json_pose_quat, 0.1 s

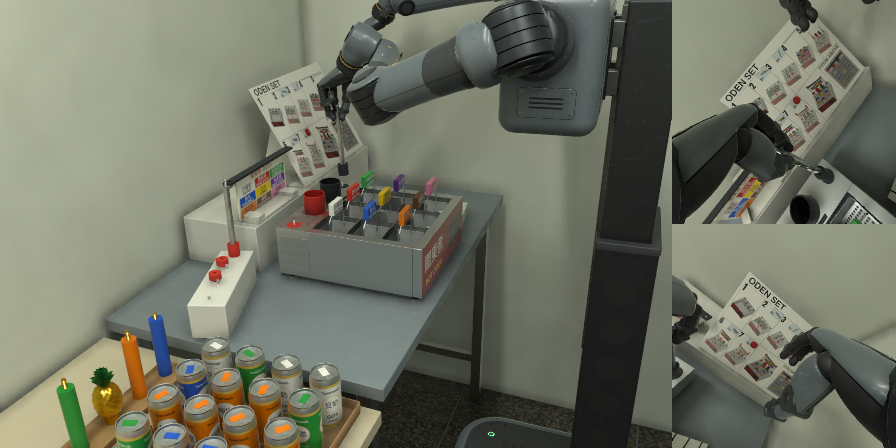R 598 -391 415, -1 -1 -100, 100 -1 -1, 68, tips 16 4 123, 27 88 125, 6 89 125, -13 40 66. L 593 -208 325, 1 1 -100, -93 37 0, 4, tips 17 -35 123, 24 -55 125, 6 -55 124, -13 -42 57. Base. Camera -81 1285 741, 39 -83 -40, -91 -40 -5
{"right": {"position": [0.598, -0.391, 0.415], "rotation": [0.001, 0.710, 0.705, -0.006], "gripper": 0.068, "thumb": [0.016, 0.004, 0.123], "index": [0.027, 0.088, 0.125], "middle": [0.006, 0.089, 0.125], "ring": [-0.013, 0.040, 0.066]}, "left": {"position": [0.593, -0.208, 0.325], "rotation": [0.007, -0.561, 0.828, 0.003], "gripper": 0.004, "thumb": [0.017, -0.035, 0.123], "index": [0.024, -0.055, 0.125], "middle": [0.006, -0.055, 0.124], "ring": [-0.013, -0.042, 0.057]}, "base": [0.000, 0.000, 0.000]}

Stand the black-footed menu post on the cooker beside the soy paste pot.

{"right": {"position": [0.598, -0.390, 0.416], "thumb": [0.017, 0.004, 0.123], "index": [0.027, 0.088, 0.124], "middle": [0.006, 0.088, 0.125]}, "left": {"position": [0.594, -0.207, 0.316], "rotation": [0.006, -0.561, 0.828, -0.001], "gripper": 0.000, "thumb": [0.020, -0.058, 0.113], "index": [0.023, -0.042, 0.119], "middle": [0.006, -0.043, 0.118], "ring": [-0.013, -0.041, 0.057]}}
